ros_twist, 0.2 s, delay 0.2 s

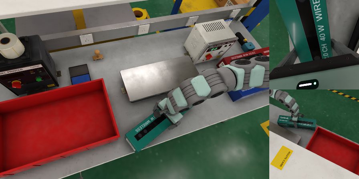R 490 -161 60, -1 0 -100, 33 -94 -1, 110. Base. Camera 786 -16 867, -23 -38 -90, -94 32 11

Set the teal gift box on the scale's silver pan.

twist: {linear: {x: 0.000, y: -0.001, z: -0.020}, angular: {x: 0.00, y: 0.00, z: 0.00}}
gripper: {position: 0.110}
cmd_vel: {linear: {x: 0.000, y: 0.000}, angular: {z: 0.00}}
